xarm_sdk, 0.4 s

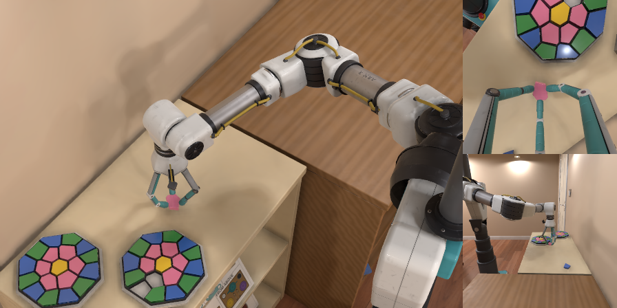R 585 -126 46, 1 -1 -100, 100 7 0, 29, tips 0 -21 199, 19 11 199, -17 10 198. Base. Camera 54 676 1418, 26 -57 -78, -90 -43 1
arm.set_servo_cartesian([584.6, -125.7, 45.6, 179.7, 0.6, 94.3])
arm.set_gripper_position(140)
arm.move_thumb(0.0, -20.6, 198.8)
arm.move_index(18.9, 11.0, 199.0)
arm.move_middle(-17.0, 10.3, 198.5)
base.move(0.0, 0.0, 0.0)

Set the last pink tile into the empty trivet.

arm.set_servo_cartesian([549.9, -2.0, 44.3, 179.9, 0.7, 106.5])
arm.set_gripper_position(66)
arm.move_thumb(0.0, -11.6, 195.8)
arm.move_index(6.9, 4.1, 194.9)
arm.move_middle(-7.1, 4.3, 195.5)
base.move(0.0, -0.1, 0.0)
